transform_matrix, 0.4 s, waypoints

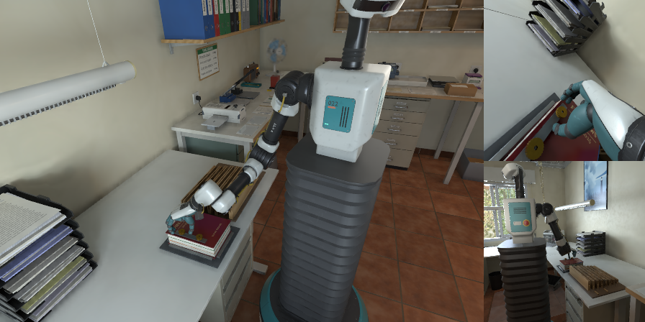R 380 -461 95, 6 -10 -99, 50 -86 12, 52, tips 15 13 125, 23 80 125, 7 80 125, -10 40 66, -21 39 59. Base. Camera 882 179 864, -71 -48 -51, -54 84 -4
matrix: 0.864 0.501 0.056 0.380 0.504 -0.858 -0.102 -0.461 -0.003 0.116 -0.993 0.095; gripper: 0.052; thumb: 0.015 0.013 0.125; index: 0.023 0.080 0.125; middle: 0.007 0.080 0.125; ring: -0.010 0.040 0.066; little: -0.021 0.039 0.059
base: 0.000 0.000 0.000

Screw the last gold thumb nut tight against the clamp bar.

matrix: 0.754 0.657 0.021 0.386 0.657 -0.753 -0.026 -0.461 -0.001 0.033 -0.999 0.127; gripper: 0.049; thumb: 0.016 0.015 0.124
